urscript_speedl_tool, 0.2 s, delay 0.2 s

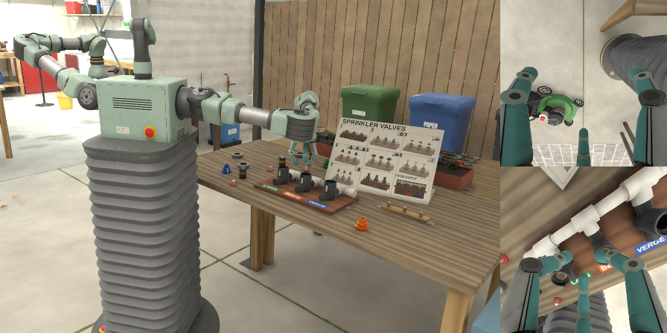R 224 519 1600, 0 100 0, -28 0 -96, 41, tips 0 -28 147, 25 14 147, -25 14 147. L -678 331 1908, 0 100 0, 97 0 -24, 142, tips 0 82 147, 71 -41 147, -71 -41 147. Base. Camera 644, 1 32 95, 100 -2 0

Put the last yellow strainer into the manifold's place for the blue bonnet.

speedl(in_tool([-0.118, -0.235, 0.028, 0.00, 0.00, 0.00]), a=5) # right
rq_move(180) # right
set_thumb([0.000, 0.000, 0.000]) # right
set_index([0.000, 0.000, 0.000]) # right
set_middle([0.000, 0.000, 0.000]) # right
speedl(in_tool([0.000, 0.000, 0.000, 0.00, 0.00, 0.00]), a=5) # left
rq_move(0) # left
set_thumb([0.000, 0.000, 0.000]) # left
set_index([0.000, 0.000, 0.000]) # left
set_middle([0.000, 0.000, 0.000]) # left
set_base([0.000, 0.000, 0.00])
